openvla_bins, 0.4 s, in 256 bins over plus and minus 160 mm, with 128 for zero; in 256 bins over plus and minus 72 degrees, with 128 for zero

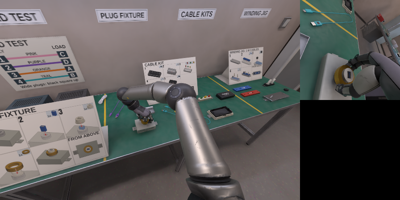R -29 115 639, 0 77 64, 96 17 -21, 39, tips 12 13 104, 21 64 105, 5 65 105, -8 36 47. Base. Camera 1356, 0 -77 -64

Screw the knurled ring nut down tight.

128 128 128 128 132 131 150 126 111 130 129 137 129 128 138 130 128 128 128 128 128 128
